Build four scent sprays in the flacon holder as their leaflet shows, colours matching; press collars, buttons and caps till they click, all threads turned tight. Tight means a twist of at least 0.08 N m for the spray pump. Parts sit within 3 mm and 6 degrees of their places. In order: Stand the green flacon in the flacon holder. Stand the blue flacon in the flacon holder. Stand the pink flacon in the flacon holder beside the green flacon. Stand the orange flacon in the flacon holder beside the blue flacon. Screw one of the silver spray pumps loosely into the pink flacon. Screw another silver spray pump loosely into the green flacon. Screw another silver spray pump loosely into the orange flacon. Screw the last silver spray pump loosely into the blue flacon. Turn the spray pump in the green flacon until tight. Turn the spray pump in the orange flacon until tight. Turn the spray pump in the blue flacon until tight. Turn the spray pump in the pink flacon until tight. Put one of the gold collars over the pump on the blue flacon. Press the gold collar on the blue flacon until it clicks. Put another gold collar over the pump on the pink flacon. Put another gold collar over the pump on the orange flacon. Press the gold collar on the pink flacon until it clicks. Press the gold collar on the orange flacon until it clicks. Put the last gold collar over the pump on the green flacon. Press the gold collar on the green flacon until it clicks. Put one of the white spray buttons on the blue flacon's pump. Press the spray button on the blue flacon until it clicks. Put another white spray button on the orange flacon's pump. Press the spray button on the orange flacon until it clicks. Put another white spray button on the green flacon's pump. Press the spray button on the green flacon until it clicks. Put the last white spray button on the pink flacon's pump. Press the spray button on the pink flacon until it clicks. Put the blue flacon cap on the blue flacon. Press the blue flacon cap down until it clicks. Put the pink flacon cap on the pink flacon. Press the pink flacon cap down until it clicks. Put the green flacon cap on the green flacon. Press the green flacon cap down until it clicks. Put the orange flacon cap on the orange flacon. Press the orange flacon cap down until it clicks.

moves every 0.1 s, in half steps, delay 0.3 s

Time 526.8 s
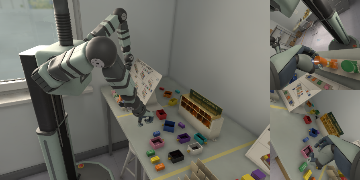C527 R515642431500600500577501564012t514522591i514557591m506537563r492534556e475537380 L479642541499600500536500593023t512478604i520442605m506443605r491464547e475526555

hold
hold
hold
hold
hold
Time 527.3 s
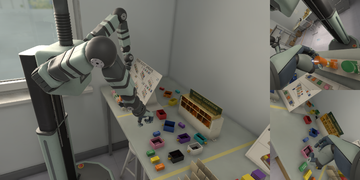C527 R515642431500600500577500564012t514522591i514557591m506537563r492534556e475537380 L479642541500600500536500593023t512478604i520442605m506442605r491464547e475526555

L498510496t502490497m499505498
L498522498
L498526498
L496526500
L496526498
L498526498
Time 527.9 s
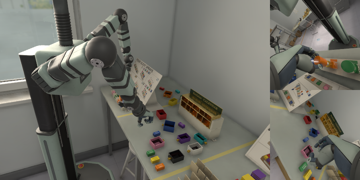C527 R515642431500600500577500564012t514522591i514557591m506537563r492534556e475537380 L479645541500600500536500593023t512478604i520442605m505443605r491464547e477530556

L498526498
L498524500
L498514500
L498504498
